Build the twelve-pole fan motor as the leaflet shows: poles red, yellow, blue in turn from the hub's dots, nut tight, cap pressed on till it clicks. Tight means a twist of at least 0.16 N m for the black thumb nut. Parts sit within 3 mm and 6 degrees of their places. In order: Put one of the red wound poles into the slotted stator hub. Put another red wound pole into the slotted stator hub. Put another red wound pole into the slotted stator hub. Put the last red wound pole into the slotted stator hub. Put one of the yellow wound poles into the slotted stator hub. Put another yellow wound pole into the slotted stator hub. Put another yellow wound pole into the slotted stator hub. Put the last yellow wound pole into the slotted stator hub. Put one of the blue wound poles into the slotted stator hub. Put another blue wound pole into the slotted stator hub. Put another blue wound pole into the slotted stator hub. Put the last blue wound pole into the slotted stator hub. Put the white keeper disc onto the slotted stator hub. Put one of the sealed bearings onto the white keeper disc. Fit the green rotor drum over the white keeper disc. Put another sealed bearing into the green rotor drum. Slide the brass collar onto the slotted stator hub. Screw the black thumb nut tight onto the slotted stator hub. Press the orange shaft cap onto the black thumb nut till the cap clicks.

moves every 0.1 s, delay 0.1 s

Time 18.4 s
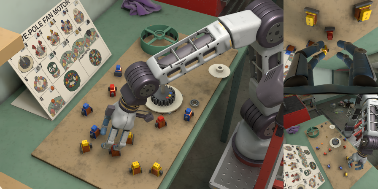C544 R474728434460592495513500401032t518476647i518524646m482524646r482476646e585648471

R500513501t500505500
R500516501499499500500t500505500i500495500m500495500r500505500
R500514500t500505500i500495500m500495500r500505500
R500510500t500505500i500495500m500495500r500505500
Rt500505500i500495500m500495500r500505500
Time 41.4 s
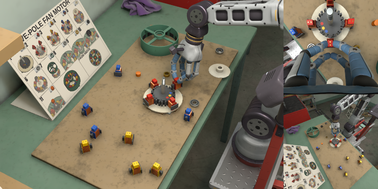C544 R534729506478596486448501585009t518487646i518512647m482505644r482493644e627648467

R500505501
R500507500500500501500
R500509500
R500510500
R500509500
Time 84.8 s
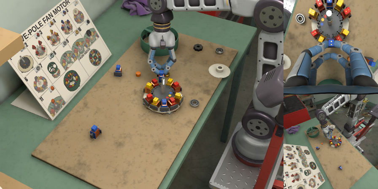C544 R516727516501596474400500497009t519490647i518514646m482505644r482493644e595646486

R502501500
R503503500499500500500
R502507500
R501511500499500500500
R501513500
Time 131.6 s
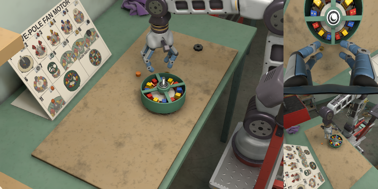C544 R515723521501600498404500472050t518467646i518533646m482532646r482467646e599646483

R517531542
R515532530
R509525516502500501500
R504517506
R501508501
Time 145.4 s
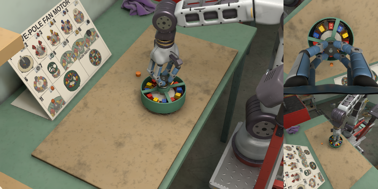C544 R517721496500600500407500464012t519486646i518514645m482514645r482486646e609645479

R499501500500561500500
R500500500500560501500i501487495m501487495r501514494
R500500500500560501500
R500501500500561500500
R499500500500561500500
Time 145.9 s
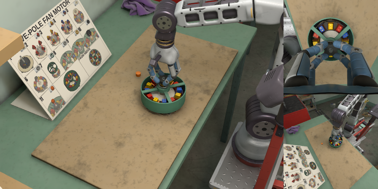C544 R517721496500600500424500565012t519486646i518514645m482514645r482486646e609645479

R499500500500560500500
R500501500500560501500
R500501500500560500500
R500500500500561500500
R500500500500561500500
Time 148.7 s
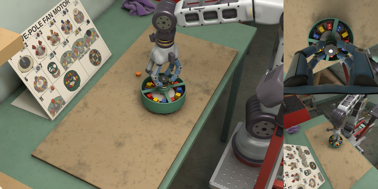C544 R517721496500600500575500566032t519476646i518524646m482525646r482476646e609645479

R500500500500441500500
R500500500500441500500
R500500500500441500500
R500500500500441500500
R500500500500441500500
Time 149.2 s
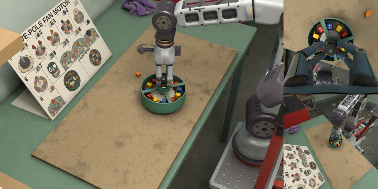C544 R517721496500600500480500598032t519476646i518524646m482524647r482476646e609645479

R500500500500441500500
R500500500500441500500
R500500500500441500500
R500500500500441500500
R500500500500441500500
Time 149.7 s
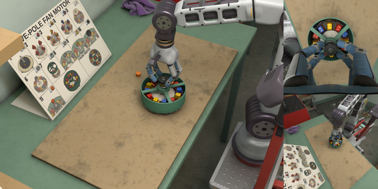C544 R517721496500600500405500532032t519476646i518524646m482524647r482476646e609645479

R500500500500441500500
R500500500500441500500
R500500500500441500500
R500500500500441500500
R500500500500441499500
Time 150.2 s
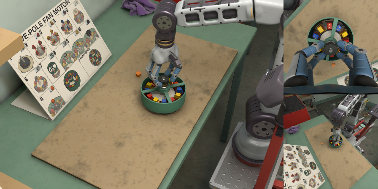C544 R517721496500600500425500434032t519476646i518524646m482524647r482476646e610645479

R500500500500443499500
R499500500500453500500
R500500500500466500500
R500500500500481500500
hold
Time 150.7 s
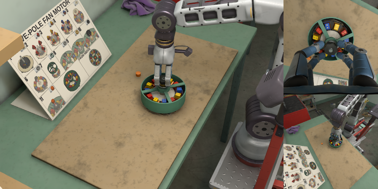C544 R517721496501600500495500400032t519476646i518524646m482524647r482476646e609645479

hold
hold
R500501500500501500500t500502501i500498501m500496500r500503501
R500501500500502500500t500506501i500494501m500495500r500506501
R500501500500503500500t500504500i500491500m500495500r500504500
R500500500500505500500t500506500i500494500m500495500r500506500
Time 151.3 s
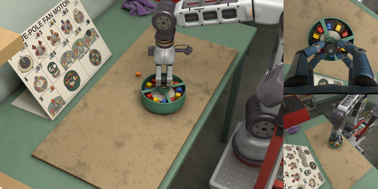C544 R517721496500600500496500400026t519480647i518522647m482521647r482480647e609645479

R500500500500510500500t500505500i500495500m500495500r500505500
R500500500500519500500t500502499i500497499m500497499r500503499
R500500500500535500500t500504498i500492497m500493497r500507497
R500500500500549500500t500507497i500489496m500490496r500510496
R500500500500558500500
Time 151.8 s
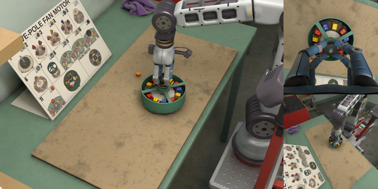C544 R517721496501600500460500408016t519483646i518515646m482516646r482485646e609645479

R500499500500560500500t500508497i500489496m500489496r500510496
R500499500500561500500t500509496i500488495m500488495r500512495
R500499500500561500500t500510496i500486494m500487495r500513495
R500499500500562500500m500487495
R500499500500562500500
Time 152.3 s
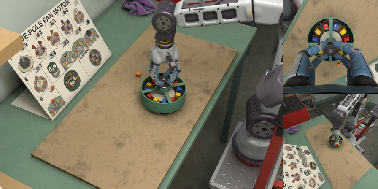C544 R517721496500600500400500491013t519485646i518514646m482515645r482486646e609645479

R500499500501561500500
R500499500501561500500
R500499500500561500500
R500499500500561501500
R500499500500561501500
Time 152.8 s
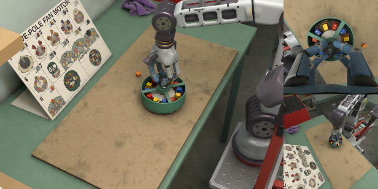C544 R517722496501600500445501583013t519485646i518514646m482515645r482486646e609645479

R500499500500562500500
R499499500500562500500
R499499500500561500500
R499499500500561500500
R499499500500561500500
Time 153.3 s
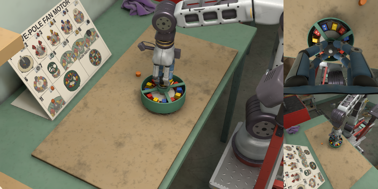C544 R517722496500600500548500588013t519485646i518514646m482515645r482486646e609645479

R499499500500561500500
R499499500501559500500
R500499500501550500500
R500499500500537500500
R499499500500520500500
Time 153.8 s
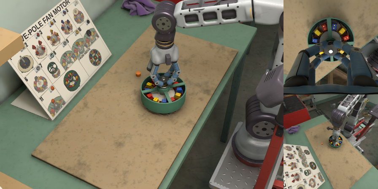C544 R517722496501600500600499510013t519485646i518514646m482515646r482486646e609645479

R499499500500507500500t499506498i500491497m500492497r500507497
Rm500491497r500508497
Rt499507497i500488495m500489496r500510496
Rt500506498i500490496m500491497r500508497
R500499500t500502499i500497499m500497499r500503499
R500498500500498500500t500499500i500501500m500501500r500499500
R500498500500497500500
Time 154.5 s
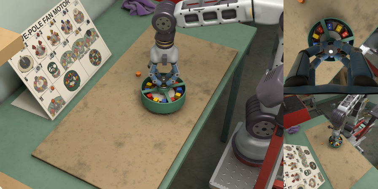C544 R517722496501600500600499498015t519485646i518515646m482516646r482486646e609645479

R500499500500496500500t500499500i500501500m500501500r500499500
R500499500500496500500t500499500m500501500
R500499500500493500500t500497500i500502500m500503500r500497500
R500500500500482500500t500494500i500507500m500507500r500493500
R500500500500469500500t500494500i500508499r500493500
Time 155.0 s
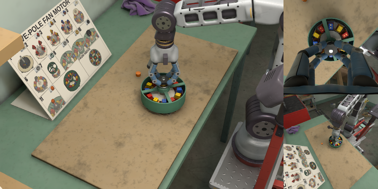C544 R517721496500600500600500509020t519482646i518518647m482519646r482483646e609645479

R500500500500456500500i500505500m500504500
R500500500500447500500
R500500500500442500500
R500500500500441500500
R500500500500441500500
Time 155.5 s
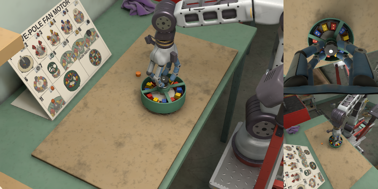C544 R517721496500600500559500581032t519477646i518524646m482524646r482477646e609645479

R500500500500441500500
R500500500500441500500
R500500500500441500500
R500500500500441500500
R500500500500441500500
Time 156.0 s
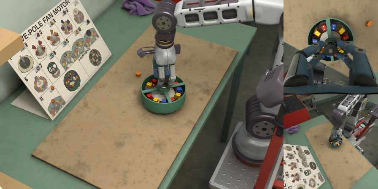C544 R517721496500600500460500592032t519477646i518524647m482524646r482476646e609645479

R500500500500441500500
R500500500500441499500
R500500500500441499500
R500500500500441500500
R500500500500441500500
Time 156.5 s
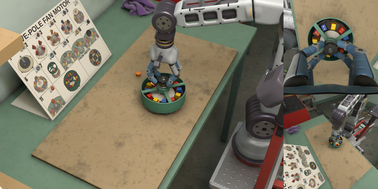C544 R517721496500600500401500511032t519477646i518524647m482524646r482476646e609645479

R500500500500441500500
R500500500500441500500
R500500500500441500500
R500500500500441499500
R500500500500443499500
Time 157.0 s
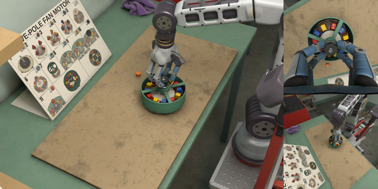C544 R517721496500600500440500420032t519477646i518524647m482524646r482476646e609645479

R500500500500453500500
R500500500500466500500
R500500500500482500500
R500500500500493500500
hold
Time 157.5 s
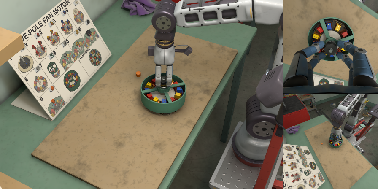C544 R517721496500600500498500400032t519477646i518524647m482524646r482476646e609645479

hold
R500501500500501500500i500498500m500499500r500501500
R500501500500502500500t500504500i500495500m500496500r500504500
R500501500500503500500t500508500
R500500500500505500500t500504500i500495500m500496500r500504500
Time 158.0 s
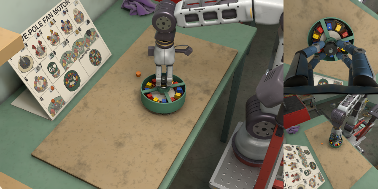C544 R517721496500600500496500400024t519480646i518521647m482521646r482479646e609645479

R500500500500511500500t500504500i500495500m500496500r500504500
R500500500500519500500t500503500i500495500m500496500r500504500
R500500500500534500500m500496500r500504500
R500500500500549500500t500502499i500496499m500497499r500503499
R500500500500558500500t500506498i500491496m500491497r500508497
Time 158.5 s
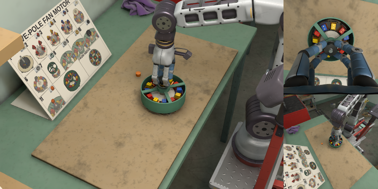C544 R517721496500600500451500413018t519483647i518517647m482518647r482483646e609645479

R500501500500561500500t500510496i500485494m500486495r500513495
R500500500500561500500t500511495i500484493m500485493r500514494
R500500500500561500500t500512496i500484494m500485494r500514495
R500500500500561500500m500485494
R500499500500562500500t499511496
